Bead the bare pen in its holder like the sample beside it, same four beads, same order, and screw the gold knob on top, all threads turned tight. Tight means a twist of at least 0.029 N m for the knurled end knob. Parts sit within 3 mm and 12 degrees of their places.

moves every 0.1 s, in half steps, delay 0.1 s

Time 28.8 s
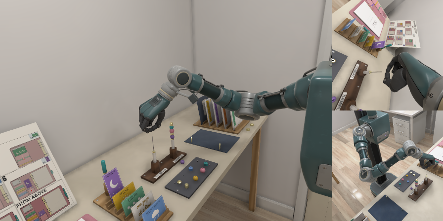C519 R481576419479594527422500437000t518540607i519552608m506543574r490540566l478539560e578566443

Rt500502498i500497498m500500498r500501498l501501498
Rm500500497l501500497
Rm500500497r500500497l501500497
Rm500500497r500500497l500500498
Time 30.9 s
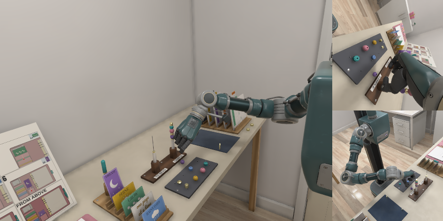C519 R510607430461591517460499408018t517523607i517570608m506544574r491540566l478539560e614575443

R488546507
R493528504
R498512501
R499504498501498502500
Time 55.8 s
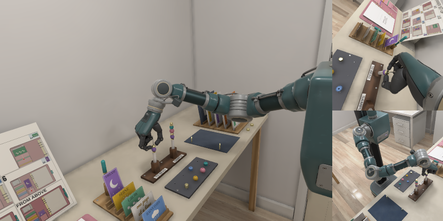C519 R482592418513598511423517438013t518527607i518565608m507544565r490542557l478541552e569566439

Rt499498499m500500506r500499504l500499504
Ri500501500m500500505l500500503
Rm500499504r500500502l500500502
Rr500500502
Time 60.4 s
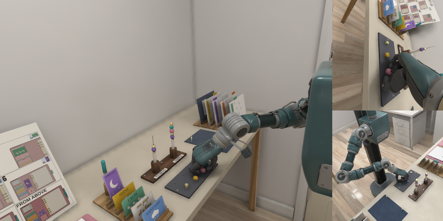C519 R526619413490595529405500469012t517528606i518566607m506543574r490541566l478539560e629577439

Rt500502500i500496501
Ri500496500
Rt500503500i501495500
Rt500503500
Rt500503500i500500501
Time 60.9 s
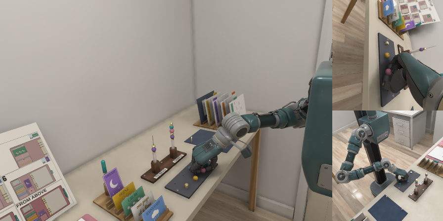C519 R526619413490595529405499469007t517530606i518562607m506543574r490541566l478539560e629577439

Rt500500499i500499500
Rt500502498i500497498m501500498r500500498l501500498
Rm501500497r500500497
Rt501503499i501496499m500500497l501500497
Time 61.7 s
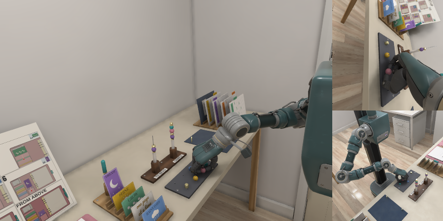C519 R526619414490595529405499469006t518532606i518562607m506543569r490540561l479539556e629577439

R501494497
R501482497m500500497r500501498l500501498
R496460497500498500500t500501500m500501498
R486436499500496500500t499500500i500497499m500501499r500502499
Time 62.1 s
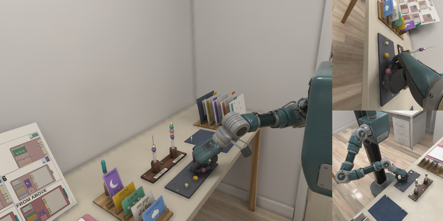C519 R527617413490595529405500469006t518532606i518562607m506543566r490541559l479540554e628576440

R473420501502492499500m500501501r500501501l500500501
R458412502502488499500m500500502
R450410504500484500500t500501499m500500502
R446408506500484500500
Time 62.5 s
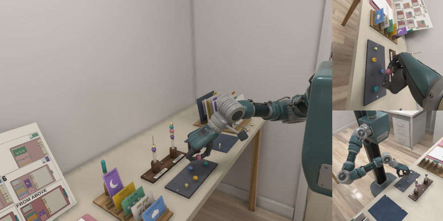C519 R520600414488595529407500462007t517531607i518562608m506544567r490542559l478540554e617572445

R446408506500484500500
R446408504500484500500
R437420504500484500500
R422434507500484500500
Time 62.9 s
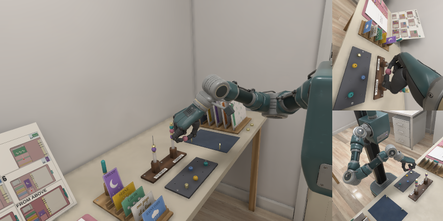C519 R508581416485595527413500451007t518531606i518562608m506544567r490542559l478540554e599567448

R412456509500484500500
R405476510501484502500
R414496509503486501500r500499501
R433508506501488502500t500502499
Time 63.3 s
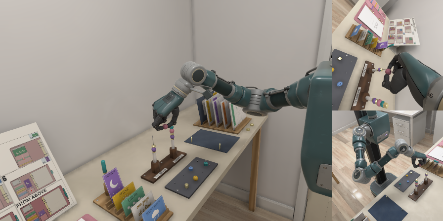C519 R489573418482595525419500441007t518531606i518562608m506544567r490542560l478540554e582563446

R459514504t500503499i501495499m500500499r500500499
R482516500501498502500i501495498l501501499
R495514498i501496498m500500498
R501510497t500502499m500500499
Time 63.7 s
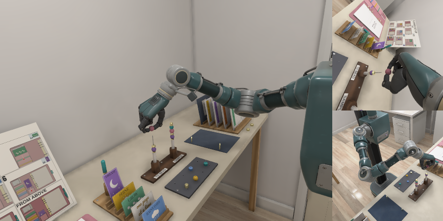C519 R481576419481595524422500438006t518531607i518561608m506544566r490542559l479541554e578564444

Ri500497499m500500501l500499500
Rr499500501l500499501
Rm500500502
hold
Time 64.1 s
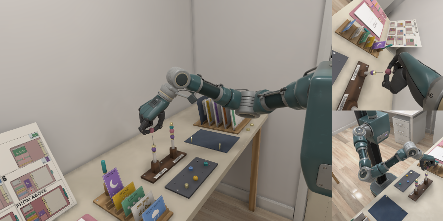C519 R481577419480595524422500438006t518531607i518561608m506544567r490542559l479540554e578564444

hold
hold
R504502495
R507506496
R507508496
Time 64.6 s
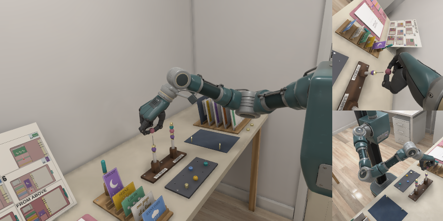C519 R482578419481595524422500438006t518531607i518561608m506544568r490542560l478540554e579565444

R503508496
R501506497
R499506498
R499504498
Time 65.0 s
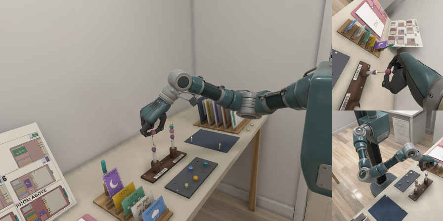C519 R482580419481595524422500438006t518531607i518561608m506544568r490542560l478540554e580566444

R496504497
R496502497
R496502497
R499502498
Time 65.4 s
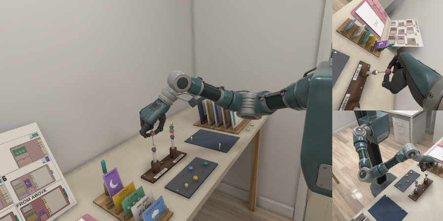C519 R481580419480595524422500438006t518531607i518561608m506544568r490542560l478540554e580566444

R501502497
hold
R503500496
hold
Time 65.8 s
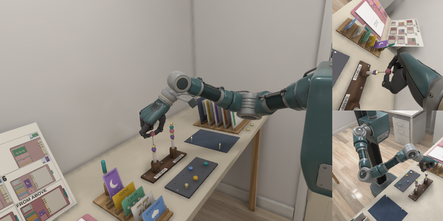C519 R482581419480595524422500438006t518531607i518561608m506544568r490542560l478540554e580566444

R501500497
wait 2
R501504497
R503508496
R503514496496500497500
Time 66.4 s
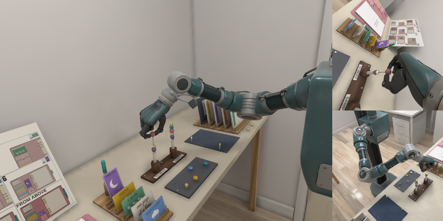C519 R482582419481595524422500438006t518531607i518561608m506544568r490542560l478540554e580567444

R501518497492500493500
R499522498486500487500
R499524498481500485500
R499522498484500486500
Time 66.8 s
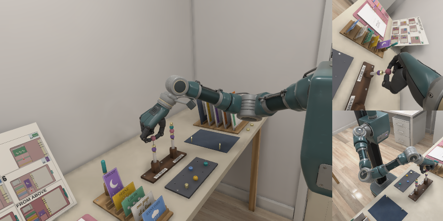C519 R482587418488598515422500438006t518531607i518561608m506544568r490542560l478540554e579568442

R501518497488500490500
R501512497
R502508499
hold
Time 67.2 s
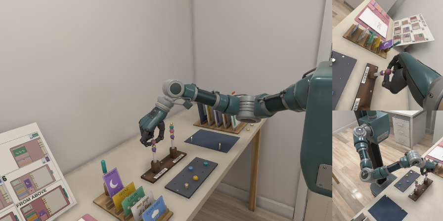C519 R482590418492599509422500438006t518531607i518561608m506544568r490542560l478540554e578569442

hold
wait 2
Rt500501500i501497499
Rt500501500i500499500
Rt500499500i500501500
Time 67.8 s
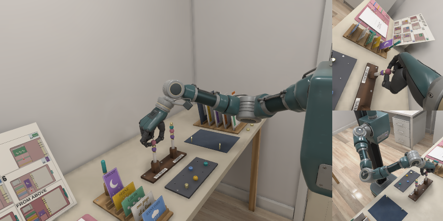C519 R482590418492599509422500438007t517531607i518562608m506544568r490542560l478540554e578569442

Rt500498500i500502500
Rt500497500i500502499
Rt500497500i500502500
Rt500494500i499507499m500500502r500500502l500500501
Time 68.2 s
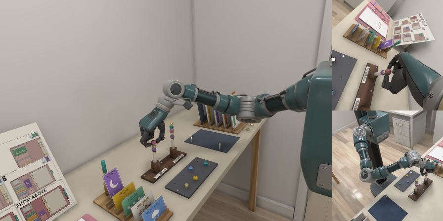C519 R482590418492599510422500438011t517528607i518564608m506544568r490542560l478540554e578569442

Rm500499504l500499502
Rt499497500m500499505l500499504
Ri500501500m500500504r500500502l501499503
Rr500500502
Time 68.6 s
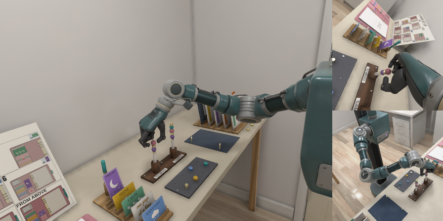C519 R482590418492599510422500438018t517524607i517570607m506543573r490541563l478539558e579569442

Rr500500502l501500502
Rm500500501r500500502
hold
Rr500499501
R500494496r500499501
R500480496
R501462497
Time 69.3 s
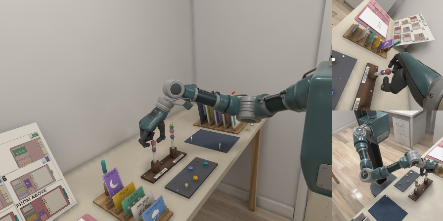C519 R482589418492599509422500438018t517524607i517570608m506544574r490541565l479539560e578568442

R501444497
R506442499500496500500
R521466498501490502500
R539496502502482504500
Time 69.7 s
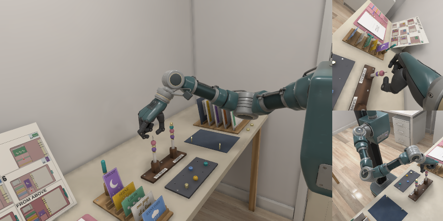C519 R483579418492599509423500436018t517524607i517570608m506544574r490541566l479539560e577564443

R558520503503474505500
R572532503506466506500
R578540502506462508500
R579540503505462509500
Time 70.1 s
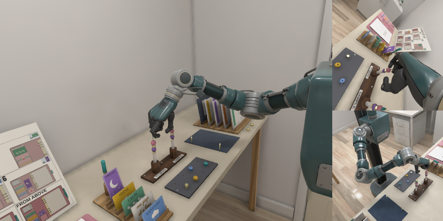C519 R496583419485598510438499422018t517524607i517570608m506544574r490541566l479539560e591568446

R580542505504462507500
R580540505506462506500
R580540505506462506500
R580542505504462507500
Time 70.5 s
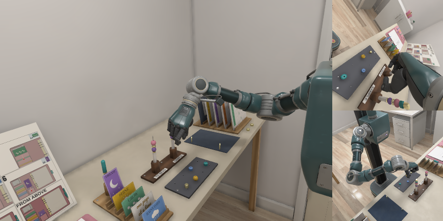C519 R512592421476597508462498408018t517524607i517570608m506544574r490541566l479539560e608570447

R578544506504460507500
R573550504506464506500
R554566503505472504500
R534572500502482504500
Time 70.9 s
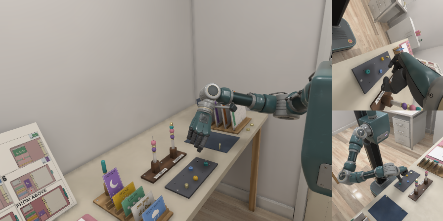C519 R528602422469595504487500401018t517524607i517570608m506544574r490541566l479539560e621571445

R516556500
R504534500
R501516497
R500506496
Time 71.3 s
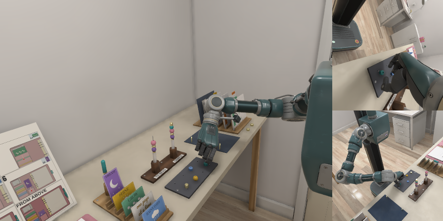C519 R531612422468595502493500400018t517524607i517570608m506544574r490541566l479539560e624573443

R499500498
hold
hold
hold
R497512499
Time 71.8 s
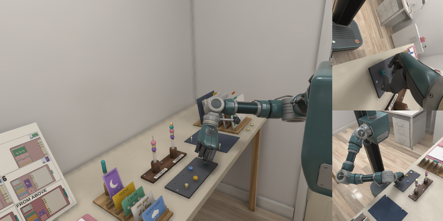C519 R531613422468595502493500400018t517524607i517570608m506544574r490541566l479539560e624573443

R496524500
R497528499e499504498
R499522498
R499516498
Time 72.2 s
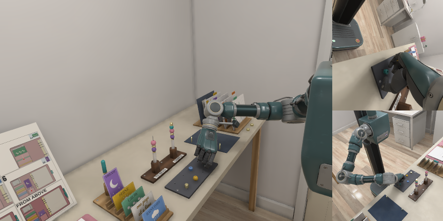C519 R530618423468595502493500400018t517524607i517570608m506544574r490541566l479539560e624574443

R499508498
R501504497
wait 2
Rt501505500i500496501
hold
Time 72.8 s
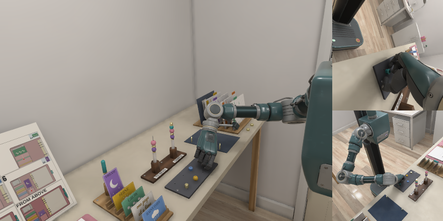C519 R530619423468595502493500400018t516524607i517570607m506544574r490541566l479539560e623574443

hold
Ri500496501
Rt500501500i500496501
Rt500502500i500496501
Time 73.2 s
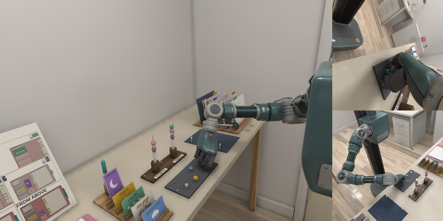C519 R530619423468595502493499400011t517529607i518565607m506544574r490541566l479539560e623574443

Rt500503500i500496501
Rt500503500i500496501
Rt500503500i500496501
Rt500501500i500500501
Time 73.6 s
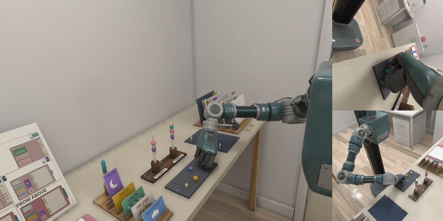C519 R530619423468595502493499400006t517531607i518561607m506544574r490541566l479539560e623574443

Rt500500498i500498499m500500499l500500499
Rt501502498i501497498m500500497r500500497l500500497
Rl501500497
Rt501503499m500500497r500500497
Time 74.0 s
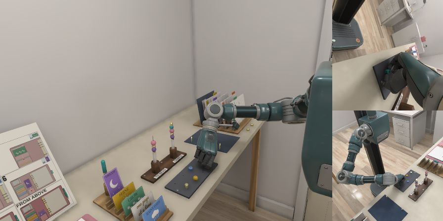C519 R530619423468595502493499400005t517532606i518560606m506544572r490540564l478539558e623574443

Ri500497500m500500497r500500497l501501497
Rm500500497
Rm500500497r500500497
R501494497m500500497r500501497l500500498
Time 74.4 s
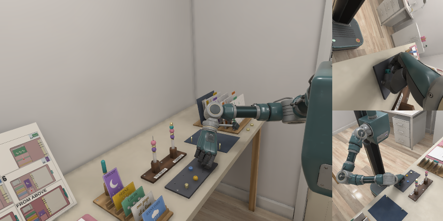C519 R530619423468595502493499400004t518533606i518560607m507544569r490540561l479540555e623574443

R501480497
R494458497502504499500m500501498l500501498
R482436496500510500500t499500500i500497499r500501500l500501500
R468418495500520500500m500500501
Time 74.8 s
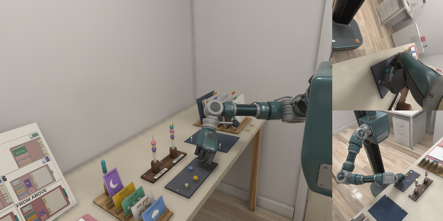C519 R529613423468595503491500400004t518533606i518561608m507544566r490541558l479540553e622572444

R454410490500530500500r500500502l500500502
R445406491501536502500
R441406491501538502500
R441406491500538500500
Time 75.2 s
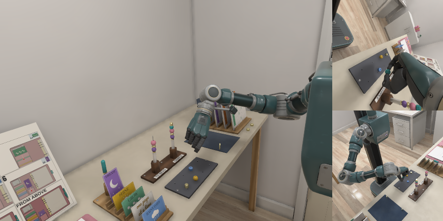C519 R519594422470595510469500405005t517532606i518560608m507544567r490541560l478541554e613569447

R438410490498538501500
R431424489498538501500
R422440490501538502500
R410460489501538502500
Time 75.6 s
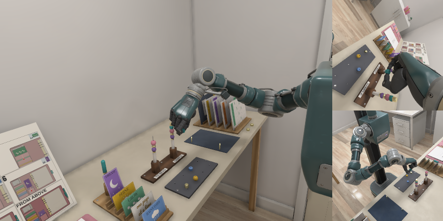C519 R505577421474595517444500417005t517532606i518560608m507544567r490541560l478541555e597566448

R403480488501536502500
R410496489500532500500
R427506491500526500500m500500501
R452514494501518502500t500502499i501496498
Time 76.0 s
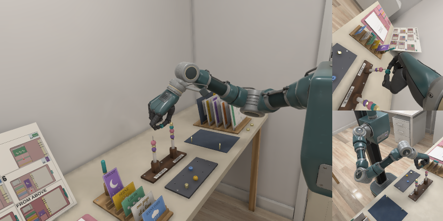C519 R486574419479595524426501433005t517532606i518560608m507544567r490541560l478541555e580564445

R478518496t500503499m500500499r500500499l501500499
R496518497
R501512497t500502499i500497499m500500499
Rm500500501
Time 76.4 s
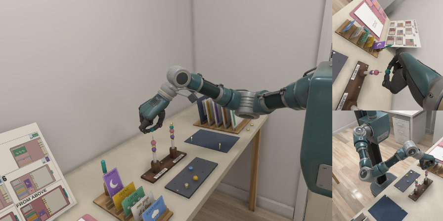C519 R482577419480595525422500437005t517532606i518560607m507544566r490541559l479541554e578566443

Rr500500501l500500501
hold
hold
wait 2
R504502495
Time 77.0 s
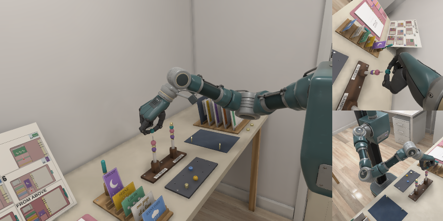C519 R481577419480595525422500437005t517532606i518560608m507544567r490541560l478541555e578566443

R506506494
R506508494
R503510496
R501508497
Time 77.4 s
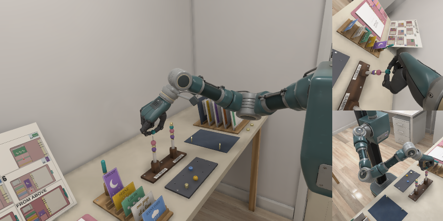C519 R482579418480595525422500437005t517532606i518560608m507544567r490541560l478541555e580567443

R499506498
R499504498
R497504499
R497502499
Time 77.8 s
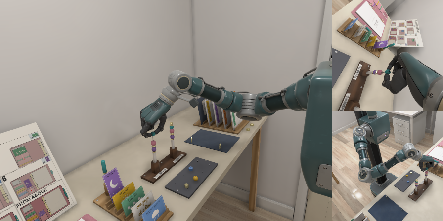C519 R482580419480595525422500437005t517532606i518560608m507544567r490541560l478541555e580567443

R496502497
R498502496
R501502497
hold
